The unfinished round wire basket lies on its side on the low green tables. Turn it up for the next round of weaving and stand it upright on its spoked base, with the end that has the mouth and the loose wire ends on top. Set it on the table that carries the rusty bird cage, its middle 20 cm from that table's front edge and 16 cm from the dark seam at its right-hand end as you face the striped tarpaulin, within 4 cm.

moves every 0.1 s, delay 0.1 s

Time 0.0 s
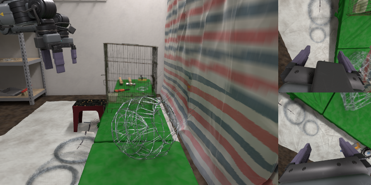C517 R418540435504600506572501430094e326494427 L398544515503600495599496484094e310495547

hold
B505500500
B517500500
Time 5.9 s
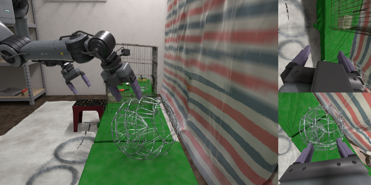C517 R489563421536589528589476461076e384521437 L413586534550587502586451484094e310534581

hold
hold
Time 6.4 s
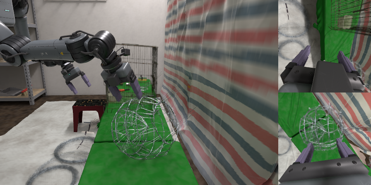C517 R489563421536589528589476461076e384521437 L413587534550587502586451484094e310534581

R506517511
R507519510
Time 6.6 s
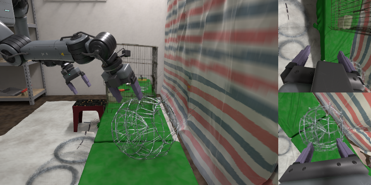C517 R490565423536589529589477461076e385520436 L413587534550587502586451484094e310534581

R507518507
R507517506
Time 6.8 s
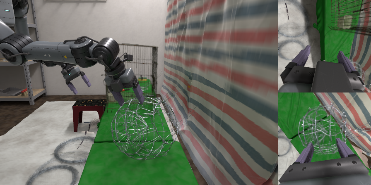C517 R492569425535589529589477462076e386520436 L413587534550587502586451484094e310534581

R507516505
R505513504
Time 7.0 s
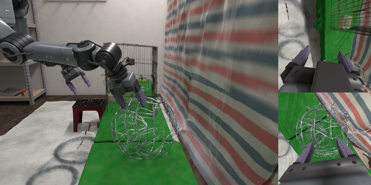C517 R493573426535589529589477461076e387519435 L413587534550587502586451484094e310534581

R503511504
hold
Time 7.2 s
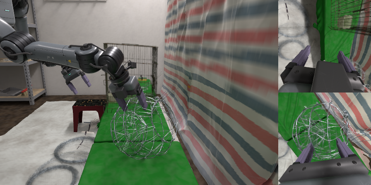C517 R494576427535589529589477461076e388518435 L413587534550587502586451484094e310534581

R500502501
R500502501500500500493
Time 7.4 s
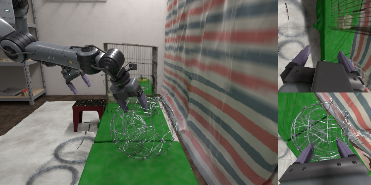C517 R495577427535589529589477461076e389517434 L413587534550587502586451484094e310534581

hold
R499502501500500500493
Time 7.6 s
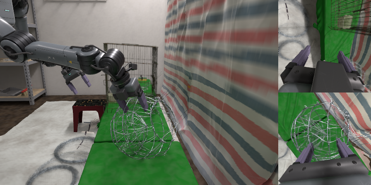C517 R495577427535589530589477461076e389517434 L413587533550587502586451484094e310534581

hold
R499502501500500500493
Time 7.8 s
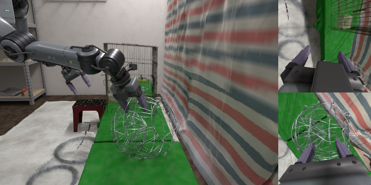C517 R495577427535589530589478461069e389517434 L413587534550587502586451484094e310534581

hold
R500501501500500499493
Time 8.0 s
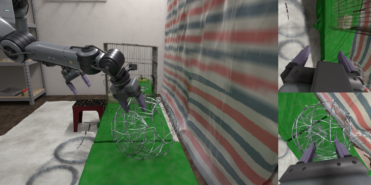C517 R495577428535589530589478461062e389517434 L413587534550587502586451484094e310534581

hold
R499501501500500500493
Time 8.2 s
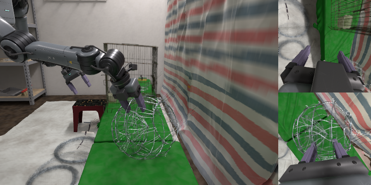C517 R495577428535589530589477461055e389517434 L413587533550587502586451484094e310534581

hold
R500501500500500500493
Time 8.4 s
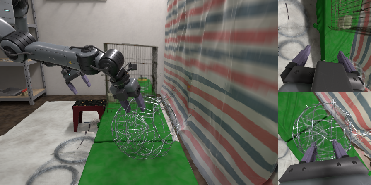C517 R495577428536589530589477461054e388517434 L413587534550587502586451484094e310534581

hold
hold
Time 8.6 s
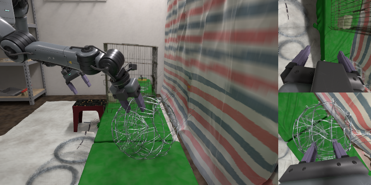C517 R495577428535589530589478461054e389517434 L413587534550587502586451484094e310534581

R501495505495500501500
R502490511491501502500
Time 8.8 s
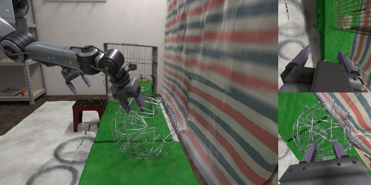C517 R495577428535589530589478461054e389517434 L413587534550587502586451484094e310534581

R503484522488501502500
R504481532486502502500
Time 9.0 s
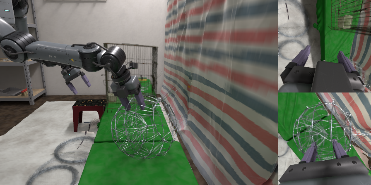C517 R495576430533591524590477462054e388518435 L413587534550587502586451484094e310534581

R505483540487502501500
R504488544489501500500
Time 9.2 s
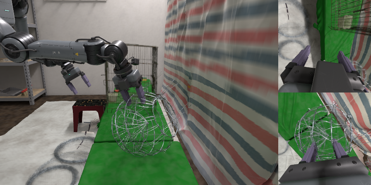C517 R495572437531594513590475463053e388517436 L413587534550587502586451484094e310534581

R503492546490501500500
R502495547490500499500
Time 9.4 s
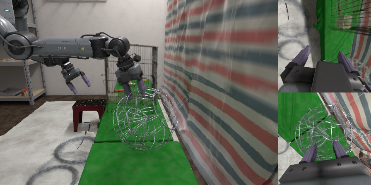C517 R496569446531595505589472465053e389516438 L413587534550587502586451484094e310534581

R501497547492498497500
R500498548495497496500
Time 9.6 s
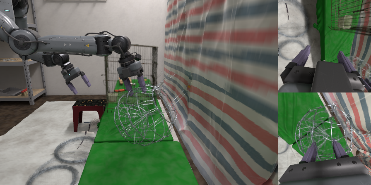C517 R497568457531595497589470467053e392512442 L413587534550587502586451484094e310534581

R498499549497495495500e499495519
R498499549499494493500e496499518
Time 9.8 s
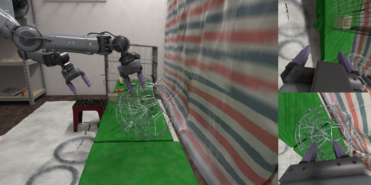C517 R496568467534594493589466470053e392510447 L413587534550587502586451484094e310534581

R497500549500493493500e495498518
R496500549500493493500e496496520
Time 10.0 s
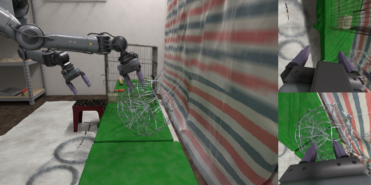C517 R496568478539592494588461474053e391510451 L413587534550587502586451484094e310534581

R496503549500493492500e496495521
R496506549500492492500e496495517
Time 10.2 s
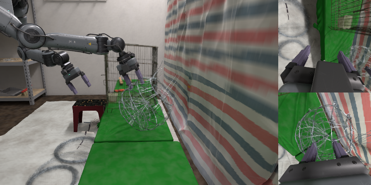C517 R495569489544590496588456479053e390509455 L413587534550587502586451484094e310534581

R494510547501491491500e496500509
R492514541501491489500e492507505
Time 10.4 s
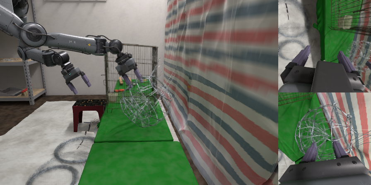C517 R494570500549587499586451484053e389507459 L413587534550587502586451484094e310534581

R487519525501490488500e483523494
R482521509502489487500e474538480
